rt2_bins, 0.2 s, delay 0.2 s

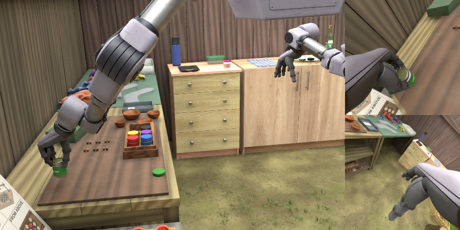R 430 -331 245, 0 0 -100, 100 0 0, 96, tips 15 -12 123, 26 105 124, 5 106 125, -16 106 122, -40 102 103. L 269 655 103, 0 1 -100, -69 -73 -1, 34, tips 14 -23 124, 23 -73 125, 5 -72 125, -12 -41 58, -27 -38 54. Base. Camera -873 622 600, 90 -29 -31, -32 -95 -5

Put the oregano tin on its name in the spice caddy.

0 128 128 128 128 128 128 0 128 128 128 128 128 128 128 128 128 128 128 128 128 128 128 151 102 134 127 128 121 203 128 128 128 128 128 128 128 128 128 128 128 128 128 128 128 128 128 128
